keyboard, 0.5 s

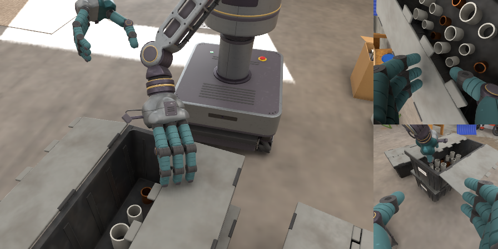R -275 568 1071, 36 47 -81, -90 -4 -43, 146, tips 0 -94 232, 37 80 234, 0 80 234, -37 80 234. L -29 724 601, 14 71 -69, -31 70 65, 69, tips 0 50 232, 37 -48 235, 0 -48 235, -37 -48 235. Camera 1213, 1 66 75, 100 -2 0

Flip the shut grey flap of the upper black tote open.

R> a3 f11 s24 i18 e2 l5 x41 thumb 0 16 0 index 0 -19 0 middle 0 -19 0 ring 0 -19 0 L> d37 r31 w21 q16 j9
